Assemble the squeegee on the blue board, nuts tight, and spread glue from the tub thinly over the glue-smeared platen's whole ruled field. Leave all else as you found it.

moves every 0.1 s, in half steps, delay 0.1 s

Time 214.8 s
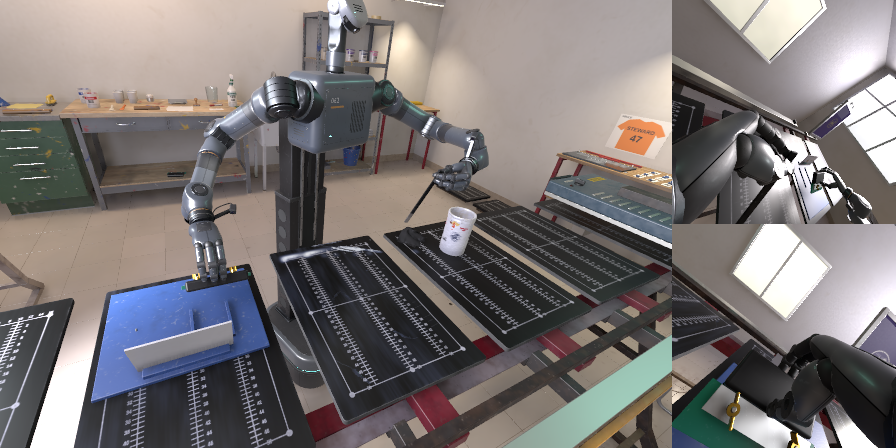C530 R441629405519589459539455420046t516515624i526577625m506578625r485578621e410576526 L597577475403511477475481595000t516462624i524446624m506448625r486457556e615567597

Ri499475494r496497500 L592444511501490494500e514460502
Ri499475494r496496500 L595452519501488492500
Rt507549480i499475494r496496500 L597462533501488490500
Ri499475494r496496500 L590474546499490490500
Ri499475494r496496500 L583486552497490490500
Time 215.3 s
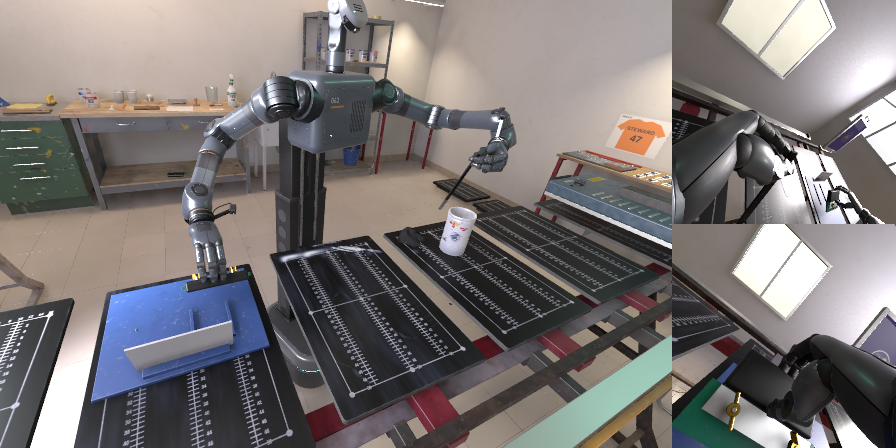C530 R441629405518589459539455419046t516515624i526577625m506578625r485578621e410576526 L623564481408519467464482592000t516462624i524446624m506448625r486457556e617558600

Ri499475494r496496499 L568494546497492490500
Ri499475494r496496499 L548496534497496492500e497490512
Ri499475494r496496499 L528498519500498496500e501490506
Ri499475494r496496500 L511500507
Ri499475494r496497500
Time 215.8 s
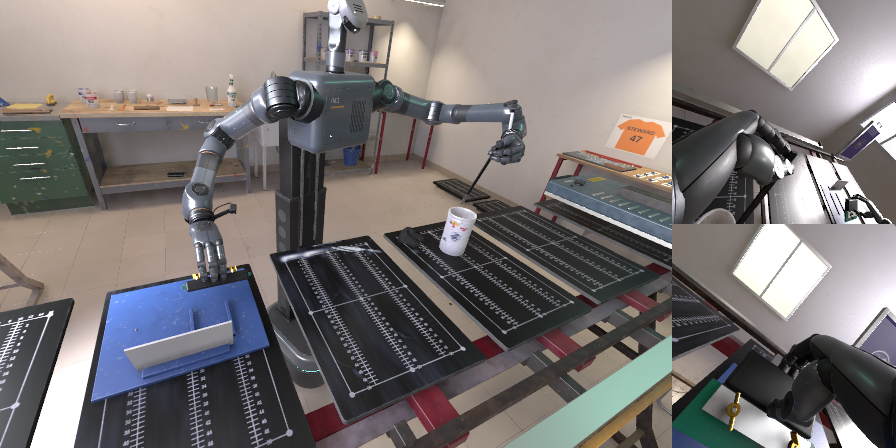C530 R441629405518589459539455420046t516515624i526577625m506578625r485578621e410576526 L637563490411525462458486590000t516462624i524446624m506448625r486457556e616556603

Ri499475494r496497500
Ri499475494r496496500
Ri499475494r496496500
Ri499475494r496496500
Ri499475494r496496500 L500502500
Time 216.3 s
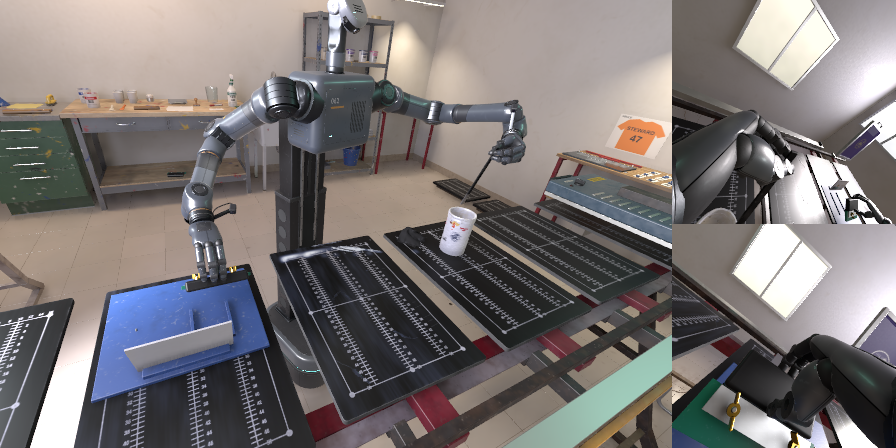C530 R441629405518589459539455420046t516515624i526577625m506578625r485578621e410576526 L637563490411524462458486590000t516462624i524446624m506448625r486457556e616556603

Ri499475494r496496500 L498516500500500498500
Ri499475494r496496499 L496536502
Ri499475494r496496499 L497558504498500498500
Ri499475494r496496499 L499572506
Ri499475494r496496500 L499580506498500498500
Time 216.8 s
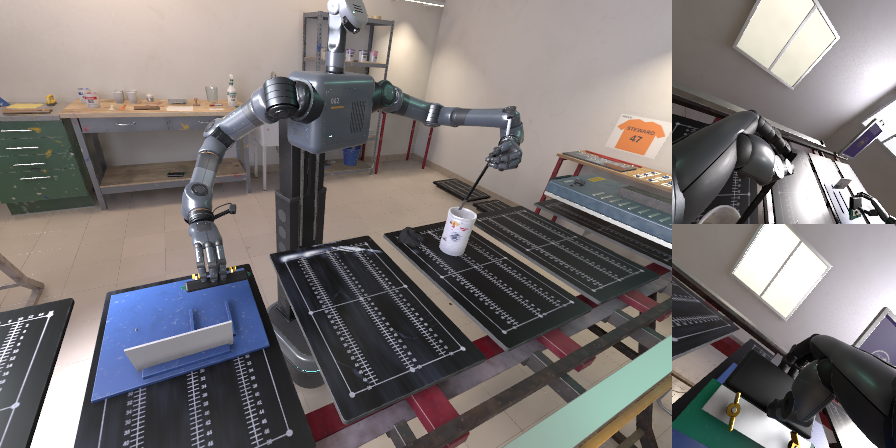C530 R441629405519589459539455419046t516515624i526577625m506578625r485578621e410576526 L636572490411525462458488590000t516462624i524446624m506448625r486457556e614561603

Ri499475494r496496500 L499582506498500498500e489532495
Ri499475494r496496500 L499586506498500498500e489532493
Ri499475494r496496500 L497584506e487536492
Ri499475494r496496500 L497580504498500498500e487536490
Ri499475494r496496500 L498572504e488532487
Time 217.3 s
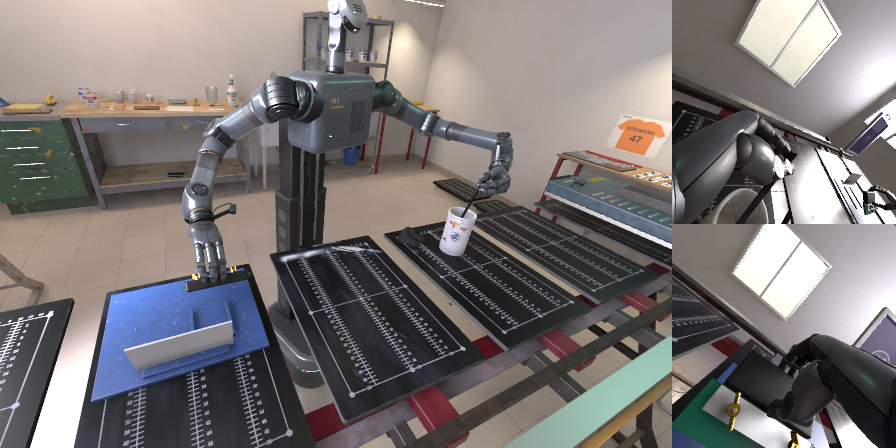C530 R441629405518589459539455419046t516515624i526577625m506578625r485578621e410576526 L636595492411526461458490590000t516462624i524446624m506448625r486457556e611571601

Ri499475494r496496499 L498558504e491524489
Ri499475494r496496499 L498540504e493516493
Ri499475494r496496499 L500512502e498504498
Ri499475494r496496500 L500490500e502494504
Ri499475494r496497500 L500478500e505490505
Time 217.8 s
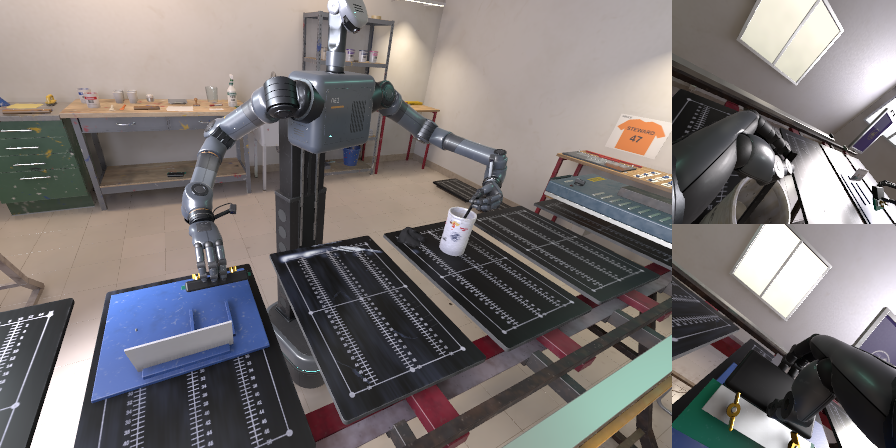C530 R441629405518589459539455419046t516515624i526577625m506578625r485578621e410576526 L635606492412526461458491590000t516462624i524446624m506448625r486457556e610574599

Ri499475494r496497500 L500478500e503492506
Ri499475494r496496500 L502480500e502492504
Ri499475494r496496500 L502480500t503475489i499512495e502490504
Ri499475494r496496500 L502480500e504490503
Ri499475494r496496500 L500480500
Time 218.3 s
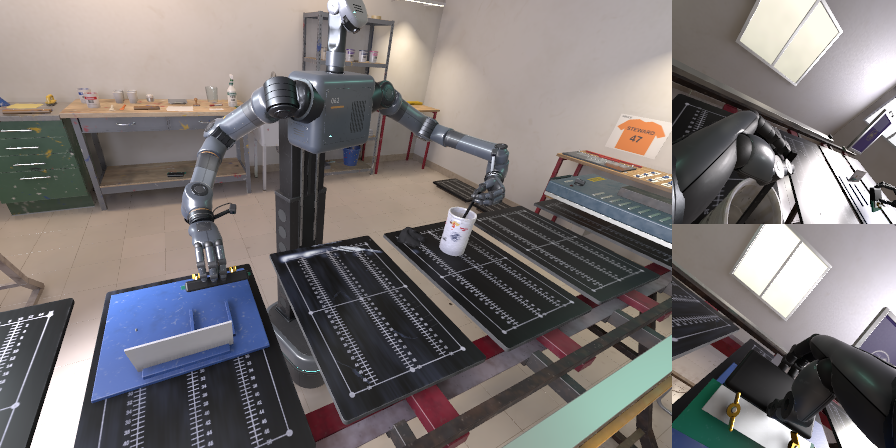C530 R441629405518589459539455420046t516515624i526577625m506578625r485578621e410576526 L635600492412526461458491590000t516461624i524446624m506448625r486457556e611572600

Ri499475494r496496500 L500480500500500502500
Ri499475494r496496499 L500480500
Ri499475494r496496499 L502476500
Ri499475494r496496499 L502472500
Ri499475494r496496500 L502470500
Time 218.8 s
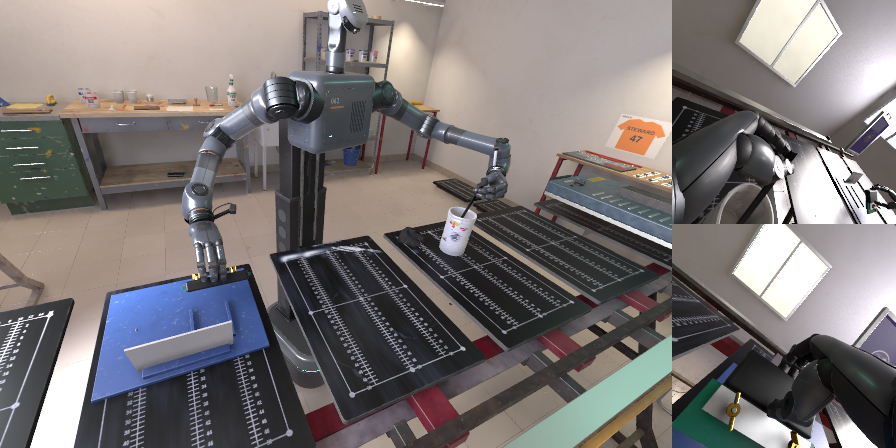C530 R441629405518589459539455420046t516515624i526577625m506578625r485578621e410576526 L636594492411525461458490590000t517461624i524446624m506448625r486457556e612570601

Ri499475494r496496500 L500468498
Ri499475494r496496500 L500468498502500500500
Ri499475494r496496500 L502468500
Ri499475494r496496500 L502466500
Ri499475494r496496500 L502466500500500502500
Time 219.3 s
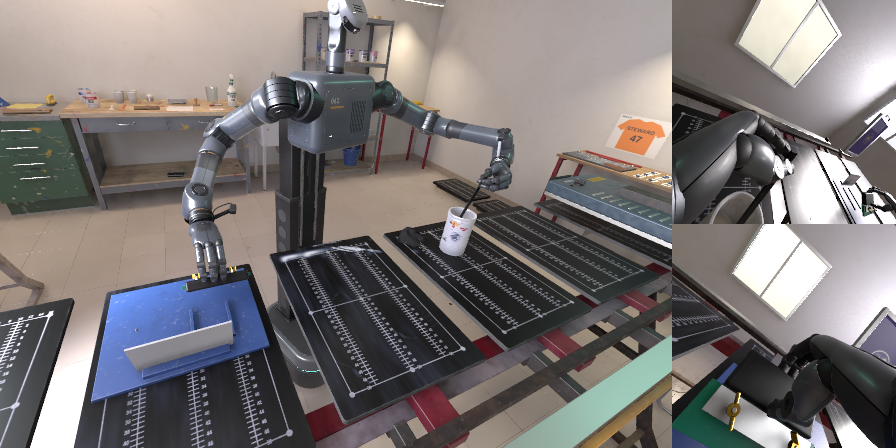C530 R441629405518589459539455420046t516515624i526577625m506578625r485578621e410576526 L636585491411526461458489590000t517461624i524446624m506448625r486457556e613566603

Ri499475494r496496500 L502470500
Ri499475494r496496499 L500474500
Ri499475494r496496499 L500484500
Ri499475494r496496499
Ri499475494r496496500
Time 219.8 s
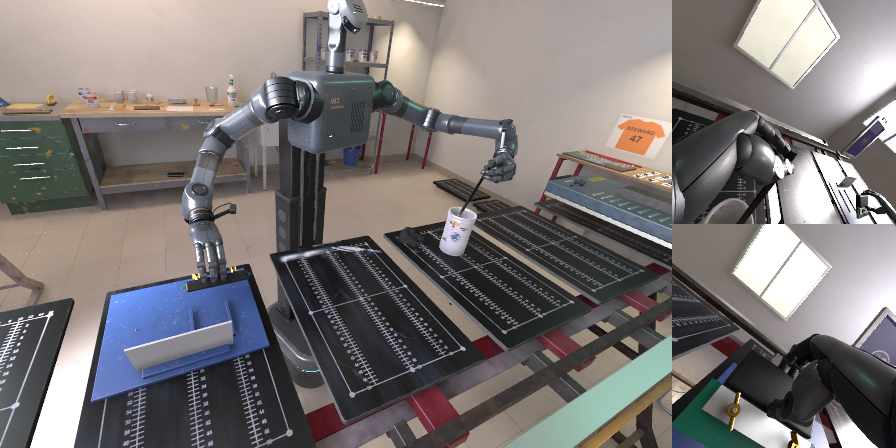C530 R441629405518589459539455420046t516515624i526577625m506578625r485578621e410576526 L636579491411525461458489590000t517461624i524446624m506448625r486457556e614564603

Ri499475494r496496500
Ri499475494r496496500
Ri499475494r496496500
Ri499475494r496496500
Ri499475494r496496500 L500488500e504486502
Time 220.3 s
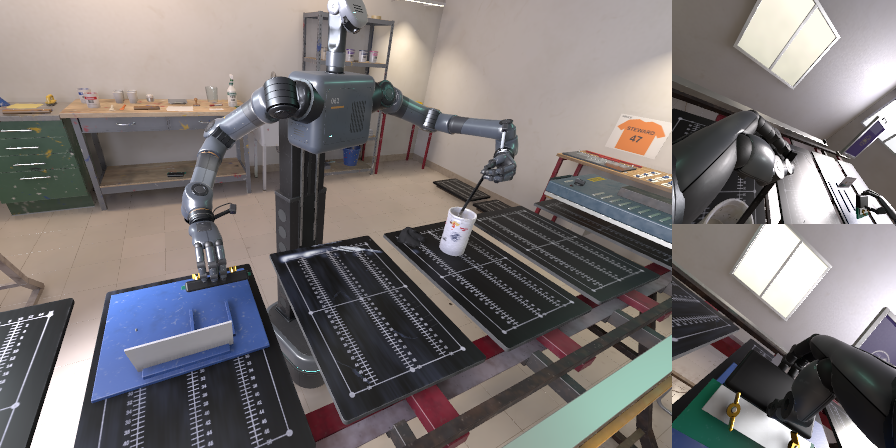C530 R441629405518589459539455420046t516515624i526577625m506578625r485578621e410576526 L636579491411525461458489590000t517461624i524446624m506448625r486457556e614564603

Ri499475494r496496500 L502466500502500502500
Ri499475494r496496499 L497444494502500504500
Ri499475494r496496499 L488426485501502506500
Ri499475494r496496499 L464436470501506510500
Ri499475494r496496500 L436474451504510514500
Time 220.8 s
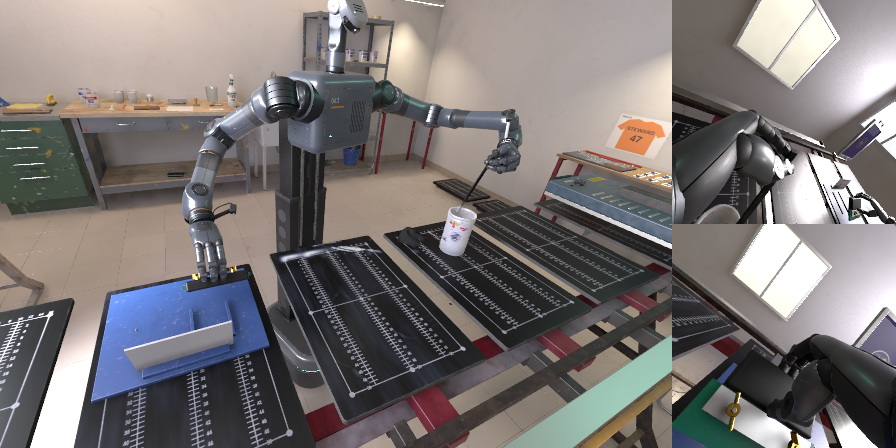C530 R441629405518589459539455420046t516515624i526577625m506578625r485578621e410576526 L634566488410523463459487590000t517461624i524446624m506448625r486457556e616558602

Ri499475494r496496500 L415512448504512516500
Ri499475494r496496500 L407530461501510512500e499520488
Ri499475494r496496500 L402540475499510508500e492520501
Ri499475494r496496500 L402544486497510506500e490526501
Ri499475494r496496500 L402544490497508506500
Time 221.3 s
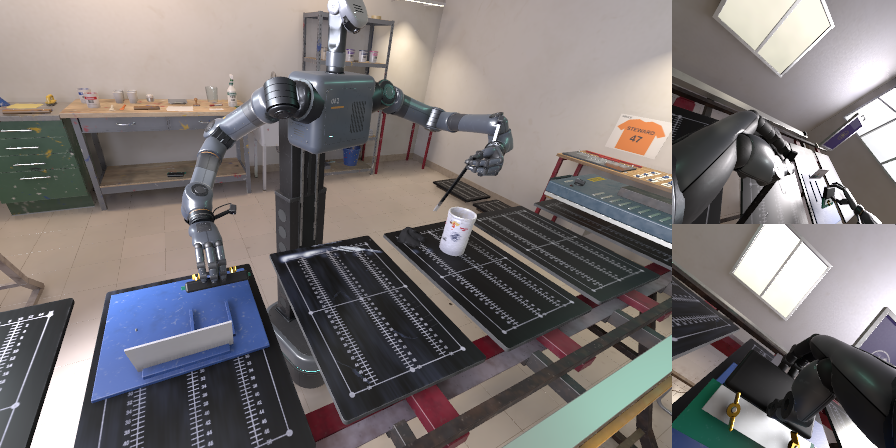C530 R441629405518589459539455419046t516515624i526577625m506578625r485578621e410576526 L609571478405513473471481594000t517461624i524446624m506448625r486457556e615564598

Ri499475494r496496499 L402546490497508506500
Ri499475494r496496499 L402544488497510506500
Ri499475494r496496499 L404546485497510506500
Ri499475494r496496500 L404544485497508504500
Ri499475494r496497500 L402546488498508504500e490528481
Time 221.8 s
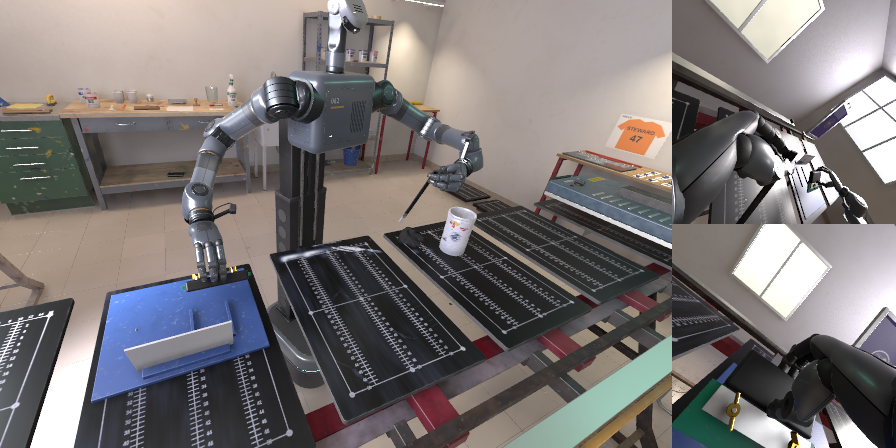C530 R441629405518589459539455419046t516515624i526577625m506578625r485578621e410576526 L582583474402507481480483597000t517461624i524446624m506448625r486457556e611575596

Ri499475494r496497500 L402544490499508506500e489528477
Ri499475494r496496500 L402544488497508506500
Ri499475494r496496500 L404546487497508504500
Ri499475494r496496500 L402546488498510504500
Ri499475494r496496500 L404544487498510504500
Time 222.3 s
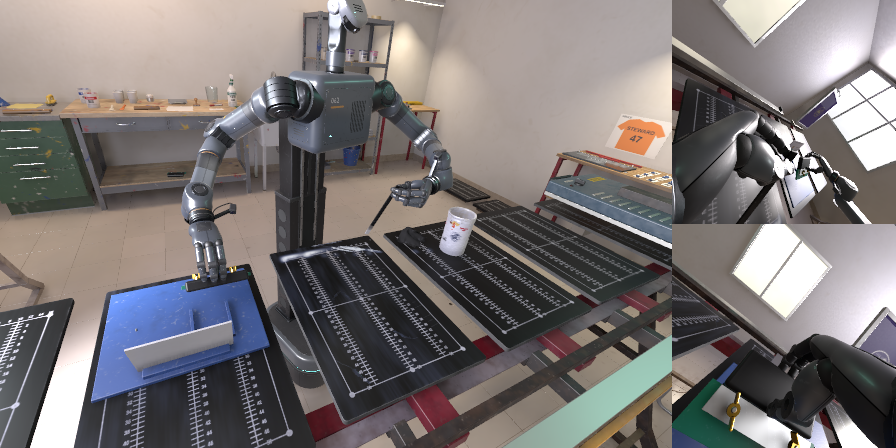C530 R441629405518589459539455419046t516515624i526577625m506578625r485578621e410576526 L555596471401501490490484598000t517461624i524446624m506448625r486457556e606585588

Ri499475494r496496500 L406544487498508504500
Ri499475494r496496499 L420544489498506504500
Ri499475494r496496499 L443542495498504504500e475528479
Ri499475494r496496499 L476538503
Ri499475494r496496500 L512532513500496498500
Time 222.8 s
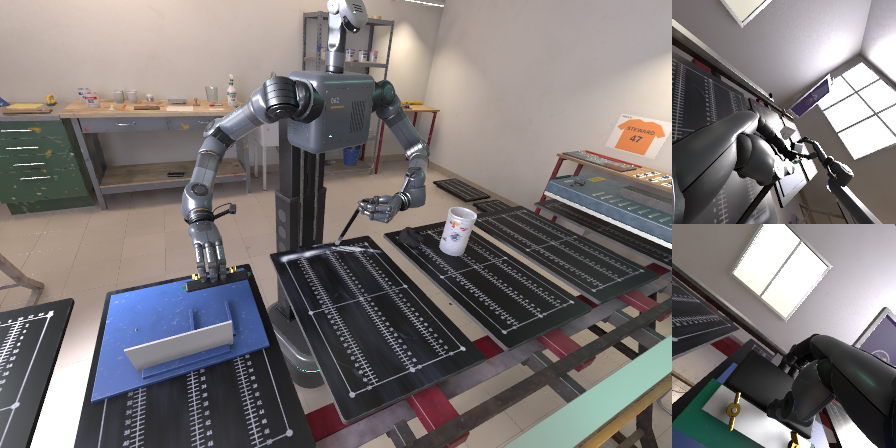C530 R441629405518589459539455419046t516515624i526577625m506578625r485578621e410576526 L534608468400496496497485599000t517461624i524446624m506448625r486457556e599594581

Ri499475494r496496500 L537524522502494498500
Ri499475494r496496500 L552512528504492498500
Ri499475494r496496500 L564502531503490496500
Ri499475494r496496500 L573500536503488496500
Ri499475494r496496500 L577500539503488496500
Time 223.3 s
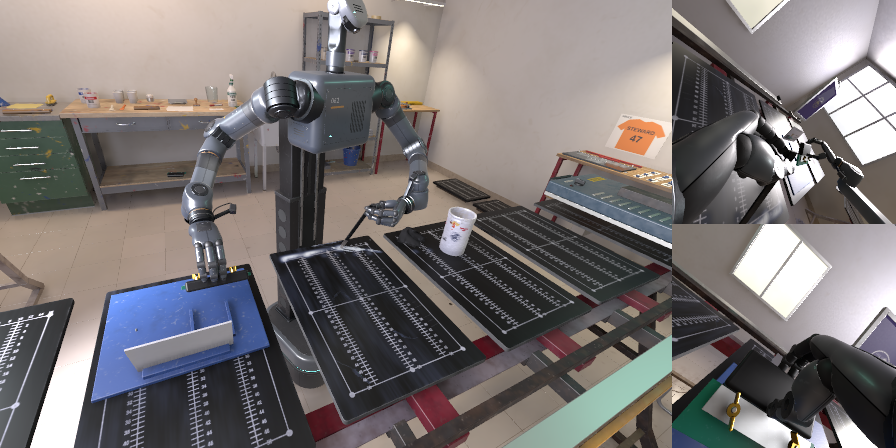C530 R441629405519589459539455420046t516515624i526577625m506578625r485578621e410576526 L547612474401500489489483598000t517461624i524446624m506448625r486457556e600590593

Ri499475494r496496500 L577498541503488496500e508470551
Ri499475494r496496499 L569500536504490498500e507472543
Ri499475494r496496499 L553500526502492498500e502480530
Ri499475494r496496499 L532500516
Ri499475494r496496500 L513500507500498500500
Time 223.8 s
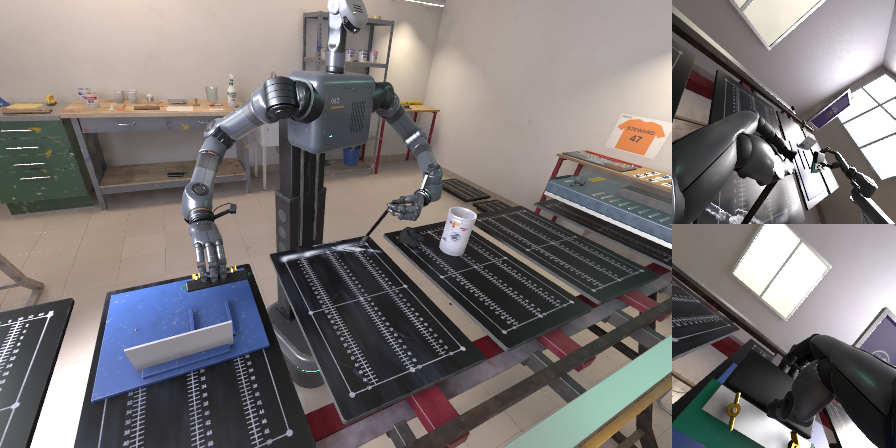C530 R441628405518589459539455420046t516515624i526577625m506578625r485578621e410576526 L564612483402503479479481596000t517461624i524446624m506448625r486457556e601584604

Ri499475494r496496500
Ri499475494r496496500
Ri499475494r496496500
Ri499475494r496496500
Ri499475494r496496500
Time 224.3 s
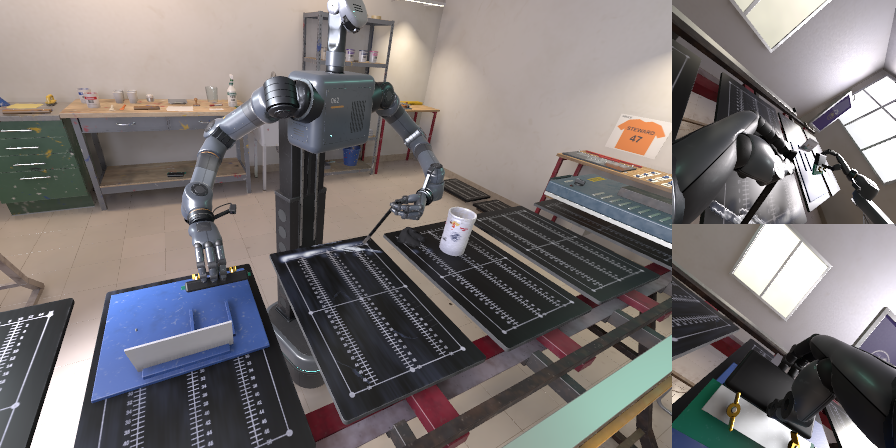C530 R441629405518589459539455419046t516515624i526577625m506578625r485578621e410576526 L565612483402503478478481596000t517461624i524446624m506448625r486457556e601584604

Ri499475494r496496499
Ri499475494r496496499
R500498502i499475494r496496500
R514498512i499475494r496496500 L512488499500500498500
R531500526i499475494r496496500 L530474498502498496500
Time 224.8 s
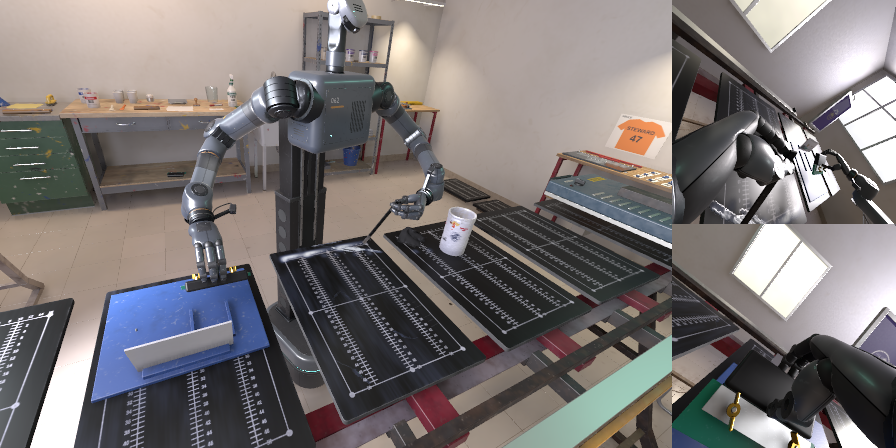C530 R442629405518589459539455420046t516515624i526577625m506578625r485578621e410576527 L565612483402503478478481596000t517461624i524446624m506448625r486457556e601584604

R557502537498500498500i499475494r496496500 L550456496501498494500
R579502541i499475494r496496500 L566440496501498494500
R595504519498500498500i499475494r496496499 L578430493501496492500
R605504485498500498500i499475494r496496499 L580428492501496492500
R610504473498500498500i499475494r496496499 L579428488503496492500e530454494
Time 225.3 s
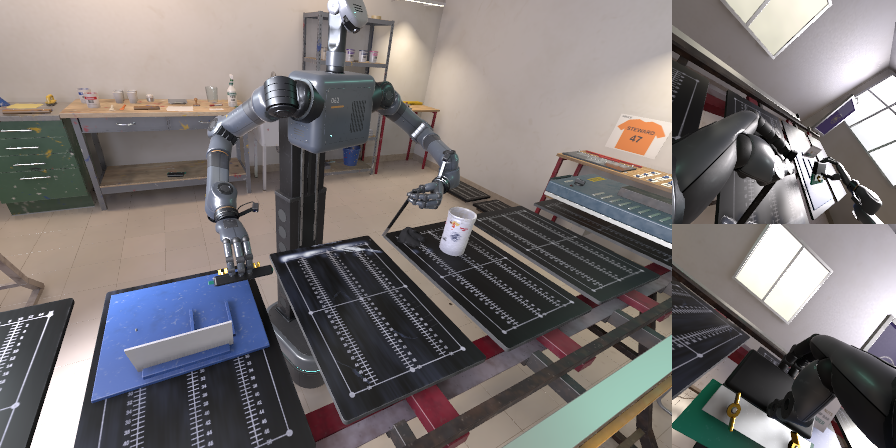C530 R461630412520588457538453420046t516515624i526577625m506578625r485578621e407573524 L582597482404510476474481595000t517461624i524446624m506448625r486457556e608574604

R608504481498500500500i499475494r496496500 L577428487503496492500e529452492
R610502491498500500500i499475494r496496500e486494381 L579426488501496492500e525458489
R610498497i499475494r496496500e513526404 L582426494501496492500e522462485
R613496503i499475494r496496500e528540412 L584426498501496492500
R613498505i499475494r496496500e539550421 L584426496501496492500
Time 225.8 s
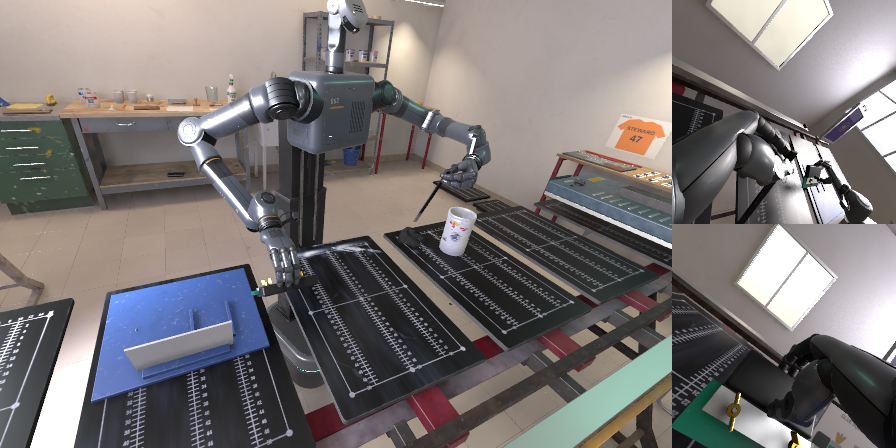C530 R492631408520587456537451421046t516515624i526577625m506578625r485578621e404573492 L604577479406518472469482593000t517461624i524446624m506448625r486457556e615562601

R607500519498500500500i499475494r496496500e546556446 L583436504501494490500
R598500543i499475494r496496500e547558472 L587450520501492488500
R581498571i499475494r496496499e540552501 L587468538499492488500
R564496593i499475494r496496499e531542522 L583482552497492488500
R553496606500498498500i499475494r496496499e524536535 L566492550495494491500
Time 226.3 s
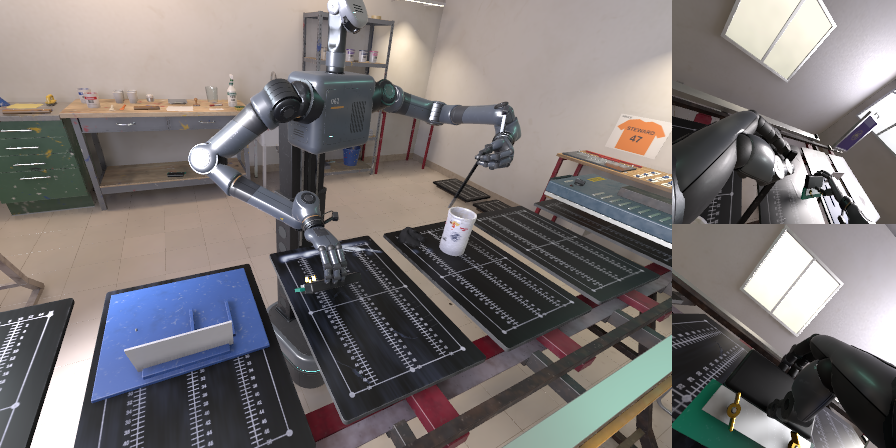C530 R518632419520587455537451421046t516515624i526577625m506578625r485578621e416588487 L627564484410528466461485591000t517461624i524446624m506448625r486457556e617555602

R547498607i499475494r496496500e525534539 L547496537497496492500
R545500603i499475494r496496500e529534541 L524498517
R544502601500500500500i499475494r496496500e533532542
R544502601i499475494r496496500 L500500498500500500500
R545500605i499475494r496496500
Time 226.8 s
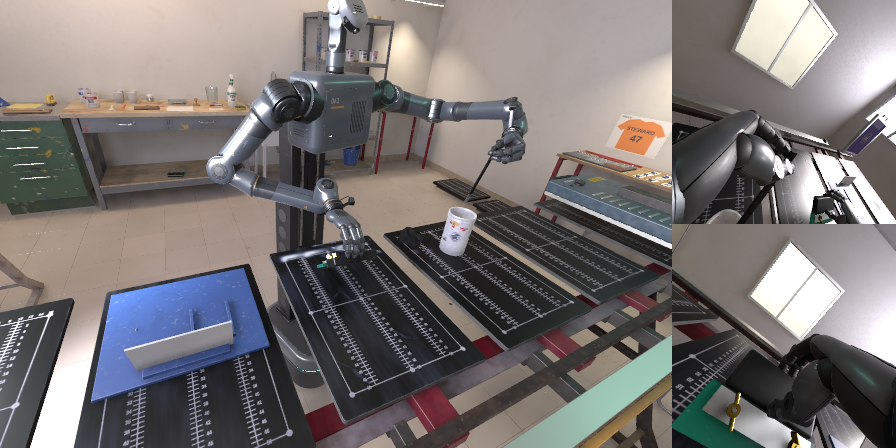C530 R531633448520586454537450422046t516515624i526577625m506578625r485578621e424597499 L636563490412531463458489590000t517461624i524446624m506448625r486457556e616554603

R543500608500500498500i499475494r496496500
R539500608i499475494r496496500
R512502601i499475494r496496499
R477504591500498500500i499475494r496496499e483484524
R460504569i499475494r496496499
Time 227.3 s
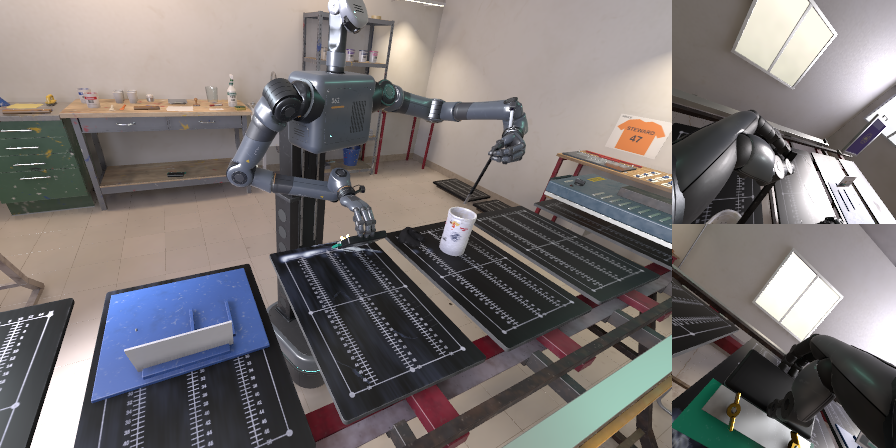C530 R538633476521586453536449422046t516515624i526577625m506578625r485578621e429600511 L637563490412531463458489590000t517461624i524446624m506448625r486457556e616554603

R459504545i499475494r496496500
R473502523500500500500i499475494r496496500
Ri499475494r496496500
R500500502i499475494r496496500
Ri499475494r496496500
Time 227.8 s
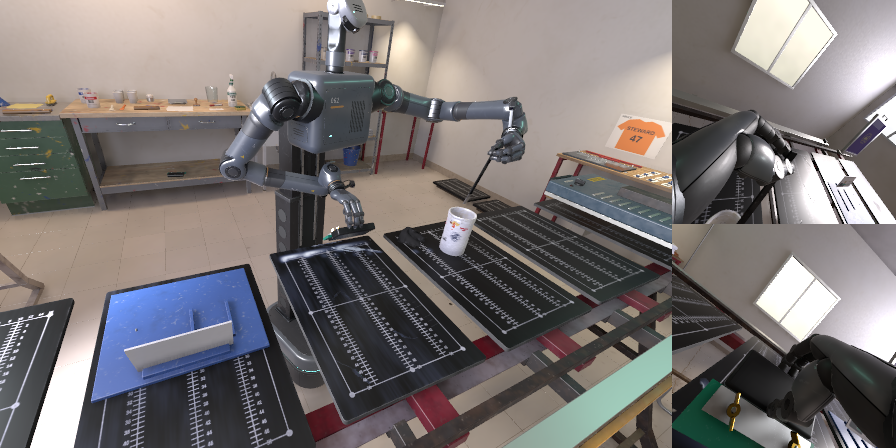C530 R531634485521585452536448423046t516515624i526577625m506578625r485578621e424597512 L636563490412531463458489590000t517461624i524446624m506448625r486457556e616554603

Ri499475494r496496500
Ri499475494r496496499
Ri499475494r496496499 L496498500
R498498498i499475494r496496499
Ri499475494r496496500
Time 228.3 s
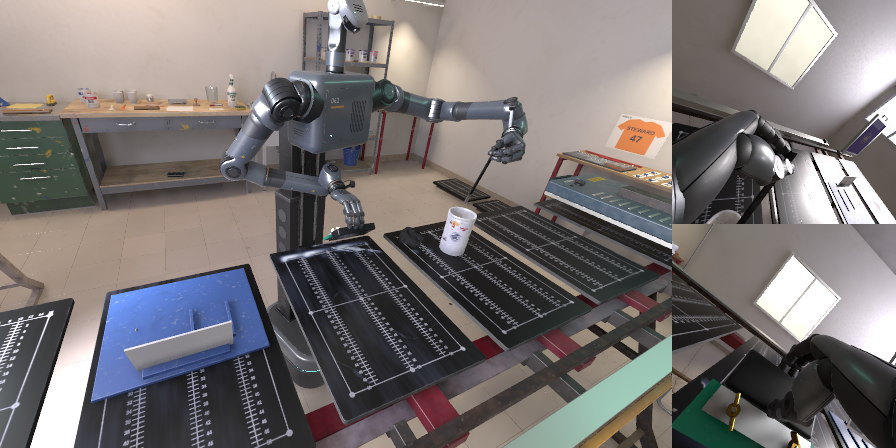C530 R531634485521585453536448423046t516515624i526577625m506578625r485578621e424597512 L636563490412531463458489590000t517461624i524446624m506448625r486457556e616554603

Ri499475494r496497500
Ri499475494r496496500 L498498500
Ri499475494r496496500
R498500502i499475494r496496500 L498504500498498502500
R498510502i499475494r496496500 L500522502497498508500
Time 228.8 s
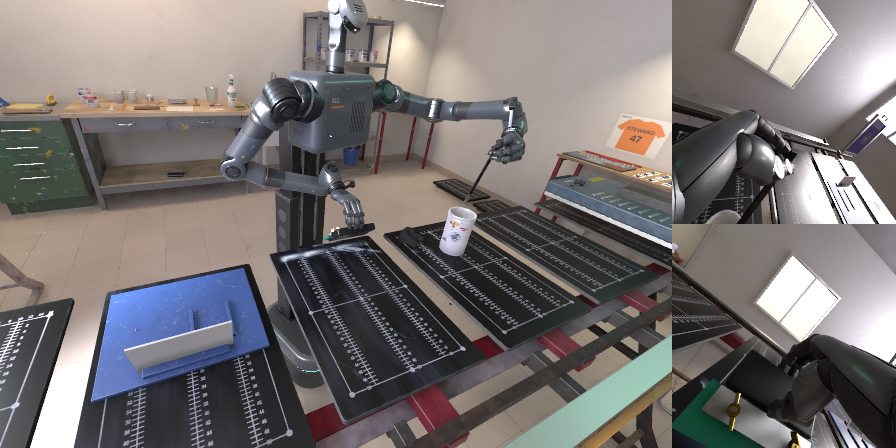C530 R531634485521585453536448423046t516515624i526577625m506578625r485578621e424596512 L636563490412531463458489590000t517461624i524446624m506448625r486457556e616554604

R500520500i499475494r496496500 L500542502495498511500
R500526500i499475494r496496500 L500562504495500509500
R500526500i499475494r496496499 L500576504496500502500
R500522500i499475494r496496499 L497582504498500500500
R500516500i499475494r496496499 L497584504498500498500
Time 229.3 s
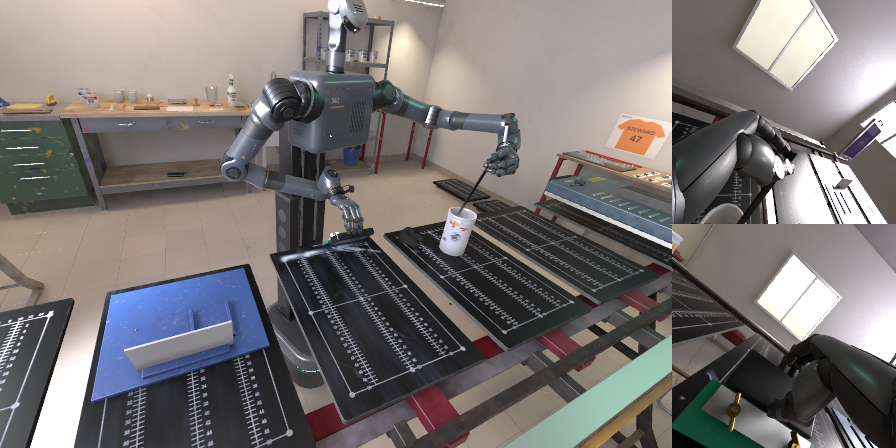C530 R531640485521585452536448423046t516515624i526577625m506578625r485578621e425597511 L636578491411524461458490590000t517461624i524446624m506448625r486457556e614564603

R498508502i499475494r496496500 L495584505498500498500e489532493
Rt508549479i499474494r496496500 L497582506498500498500e489532491
Ri499473493r496496500 L498580504e488534487
R498506500i499473493r496495499 L498572502498500498500e490532485
Ri499473493m500483495r496495499 L498554502
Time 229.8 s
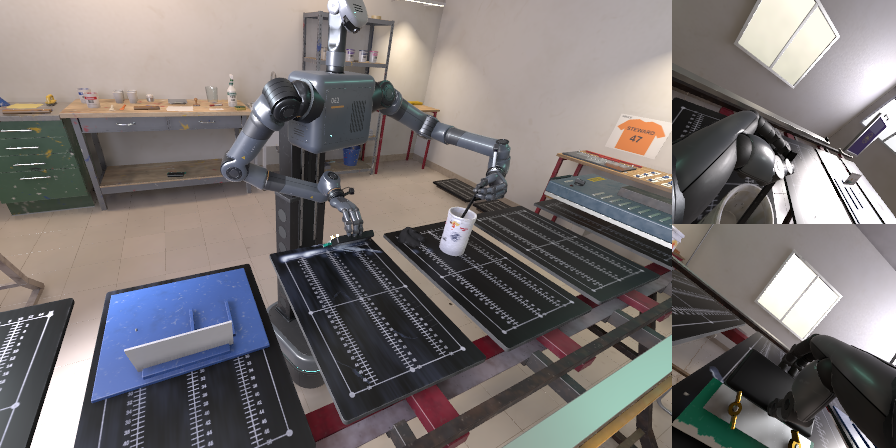C530 R531641485521586453536448422046t516516624i526579625m506579625r485579621e425598511 L635600492411524461458492590000t517461624i524446624m506448625r486457556e610574599

Ri499472493r496495499 L498534502
Ri499472493r496495500 L498516502
Ri499472493r496495500
Ri499472493r496495500
Ri499472493r496495499
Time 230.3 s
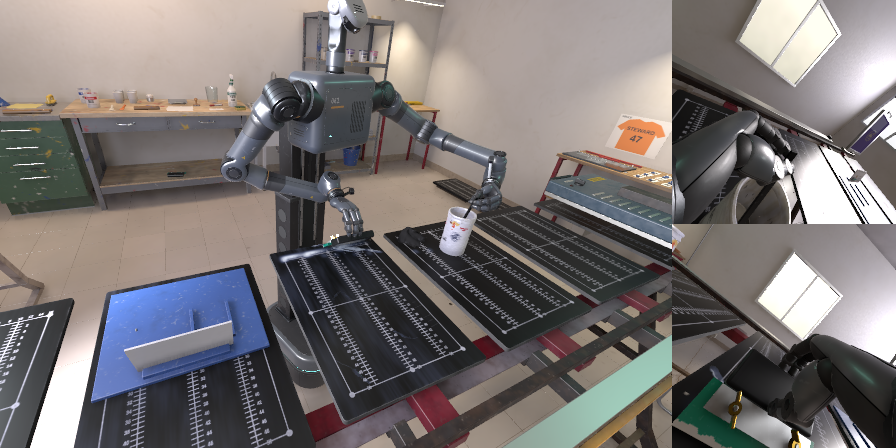C530 R531641485521586453536449422046t516516624i526579625m506579625r484580621e425598511 L635607492411524461458493590000t517461624i524446624m506448625r486457556e610576599

Ri499472493r496495499
Ri499472493r496495499
Ri499472493r496495500 L502498498
Ri499472493r496495500
Ri499472493r496495500 L502500500
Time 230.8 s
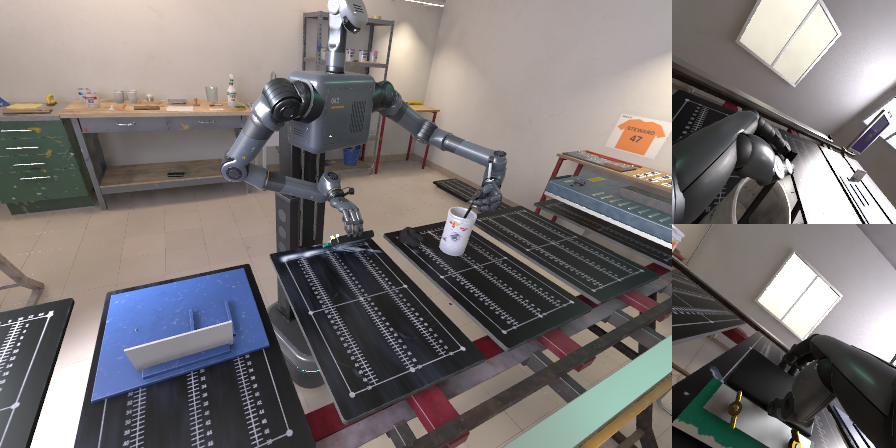C530 R531641485521586453536449422046t516516624i526579625m506579625r484580621e425598511 L635607492411524461458493590000t517461624i524446624m506448625r486457556e610576598

Ri499472493r496495499
Ri499472493r496495499
Ri499472493r496495499
R505504487i499472493r496495500
R514504466498500498500i499472493r496495500
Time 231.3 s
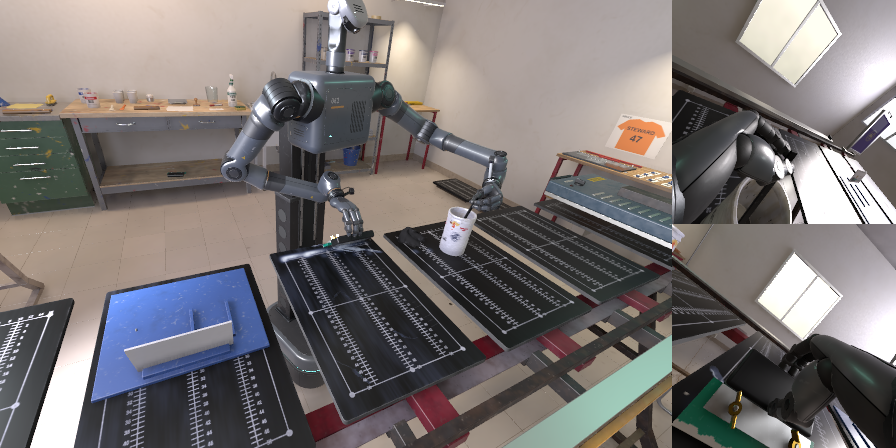C530 R531641485521586453536449422046t516516624i526579625m506579625r484580621e425598510 L636607492411524461458493590000t517461624i524446624m506448625r486457556e610576598

R527502438t508548480i499473493r496495500
R536502417496500498500i499473493r496495499
R541502408i499473494r496495499
R541502406496500498500i499474494r496495499
R541500406494500497500i499474494r496495499
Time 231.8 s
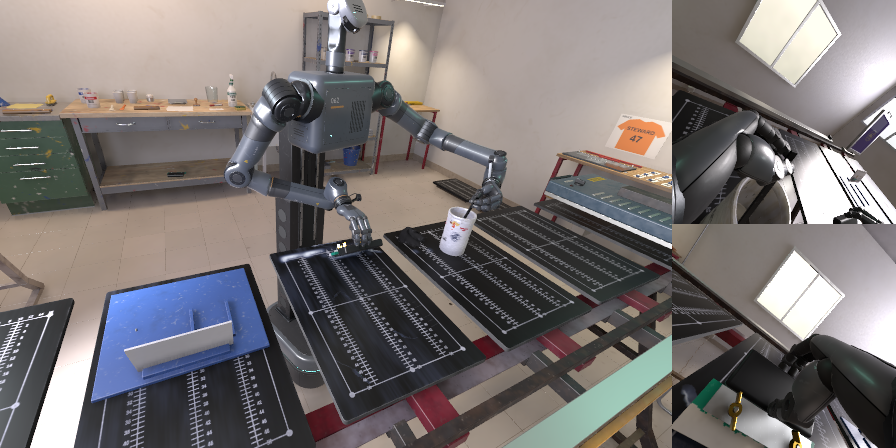C530 R540642467521586453536449422046t515516623i526578625m506579625r485579621e433603504 L635607492411524461458493590000t517461624i524446624m506448625r486457556e610576598

R541500406i499474494r496495500e538520451
R541500406i499474494r496496500
R541500406494502497500i499474494r496496500
R541500408i499473494r496495499
R542500410494500499500i499473494r496495499 Li499513494m500515490
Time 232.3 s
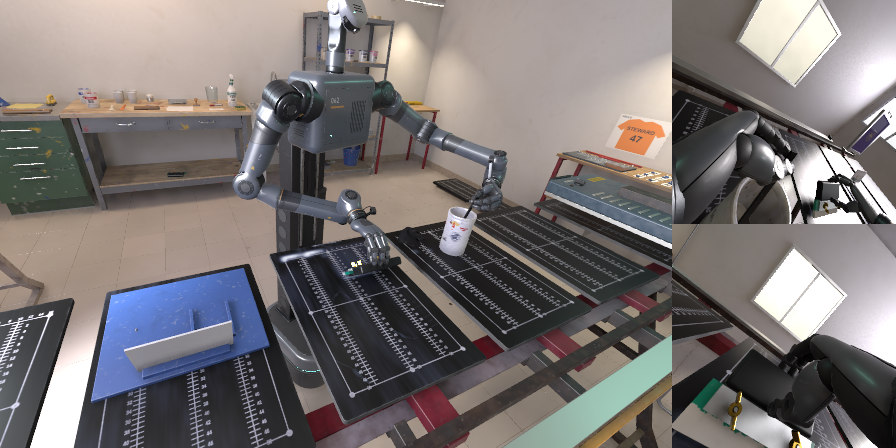C530 R551641442522584451535446423046t516516623i526578625m506579625r485579621e444608493 L635607492411525461458493590000t517461624i524446624m506448625r486457556e610576598

R541500408i499474494r496495499e544506446
R539500409496500497500i499474493r496496500e544502444
R539500409494500497500i499473493r496496500
R540500411i499473493r496496500
R540500411i499474494r496495499
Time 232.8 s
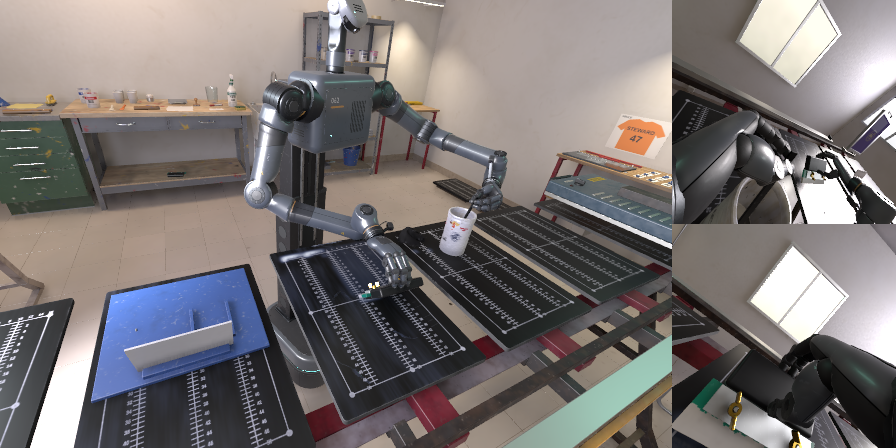C530 R563641418523583449535445425046t516516623i526578625m506579625r485579621e457609479 L635607492411525461458493590000t517462624i524446624m506449624r486457556e610576598

R542500410496500497500i499474494r496495499
R542500410494500497500i499474494r496495499
R540500411i499474494r496496500e552482447
R540500411i499474493r496496500e554478447
R539498409496500497500i499474493r496496500e559474451
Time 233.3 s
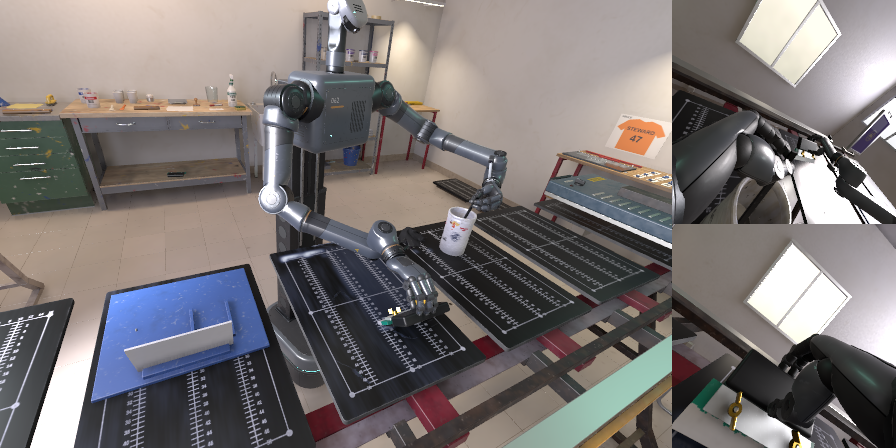C530 R574641394523582448535443425046t516516623i526578625m506579625r485579621e472605466 L635607492411524460458493590000t517462624i524446624m506449624r486457556e610576598

R540498411494500497500t509548480i499474494r496495499e563470454
R540498413i499474494r496495499e567464456
R540498415496500498500i499474494r496495499e571458457
R538500417i499473494r496496500
R530500430496500498500i499473494r496496500
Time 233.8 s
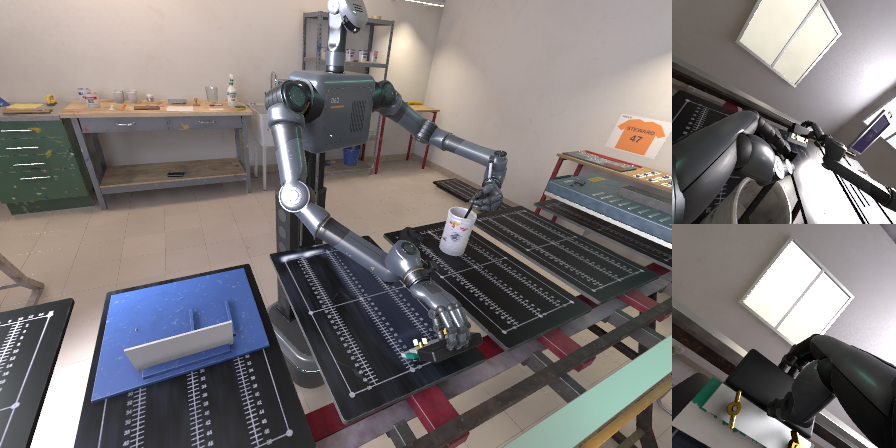C530 R585640369524581446534441427046t517515624i526578625m506578625r485578621e492594454 L635607492411524461458493590000t517462624i524446624m506449624r486457556e610576598

R520500449i499473493r496496500
R511500471i499473493r496496500
R503500490i499473493r496496500
Ri499473493r496496500 Lm500514492
Ri499473493r496496499
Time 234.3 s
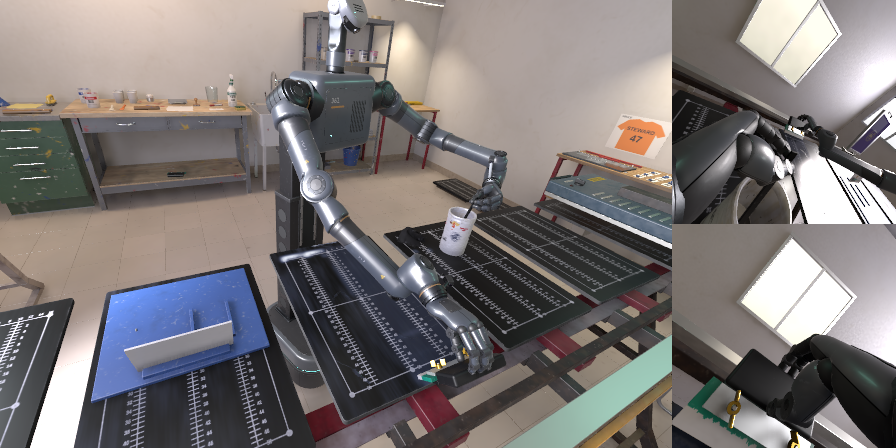C530 R590640360525580445534440427046t517515624i526578625m506578625r485578621e501588451 L636607492411524461458493590000t517462624i524446624m506449624r486457556e610576598

R498498498i499473493r496496499
R498484500t507548480i499473493r496496500
R498462502i499473493r496496500
R483454522i499473493r496497500
R457462547i499473493r496496500
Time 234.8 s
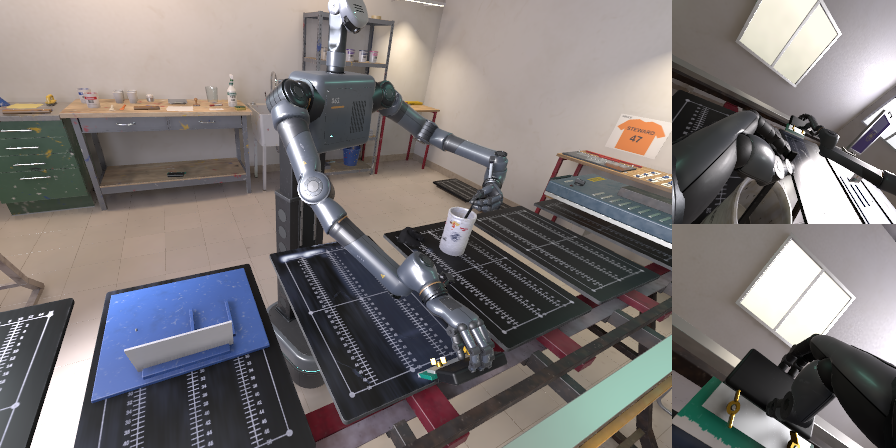C530 R590636360525580445534440428046t517515624i526578625m506578624r485578621e495592452 L636607492411524461458492590000t517462624i524446624m506449624r486457556e610576598

R436478568500502500500t506549480i499473493r496496500
R429488581502502500500i499474493r496496500
R425498583i499473493r496496500e403538544
R427502583i499474493r496496500e405528544
R428502585502500502500i499474494r496496499e411522549
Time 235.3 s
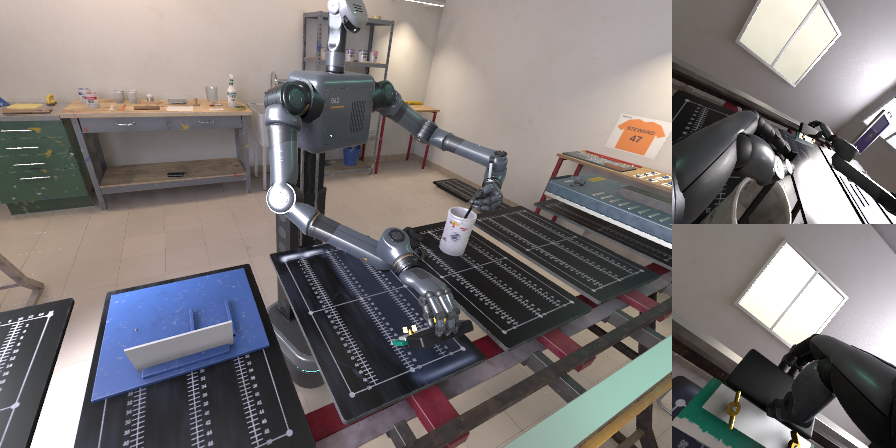C530 R571632380524580446533441427046t517515624i526578625m506578624r485578621e468604463 L636607492411524461458493590000t517462624i524446624m506449624r486457556e610576598

R426502587i499474494m500484496r496496499e414516553
R426500587502502502500i499474493r496496499e416508554
R426500585i499474493r496496500e418502556
R426502585i499474493r496496500e421494560
R426504585502500502500t506549480i499474494r496496500e421488562
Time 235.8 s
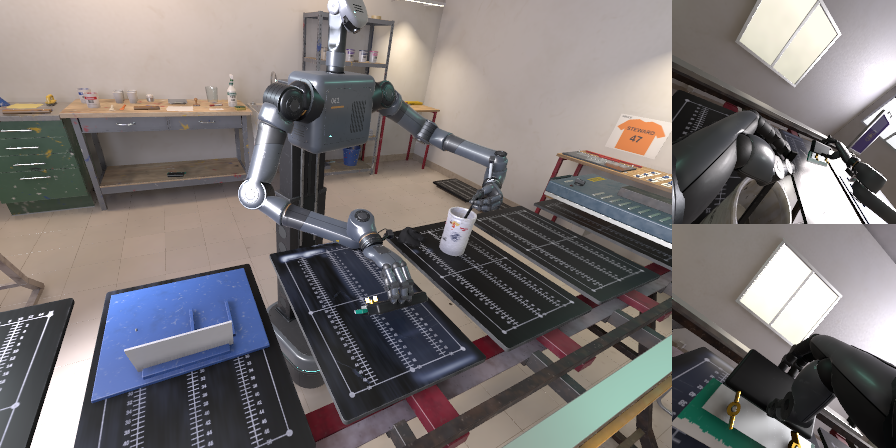C530 R551633403523582447533442425046t517515624i526578625m506578624r485578621e445605479 L636607492411524461458493590000t517462624i524446624m506449624r486457556e610576598

R426502587i499474494r496496500e423480562
R426502587502502502500i499474494r496496500e423472560
R426502585i499474494r496496500e427466559
R426502585i499474494r496496500e427458559
R426502587502500502500i499474494r496496500e429448559
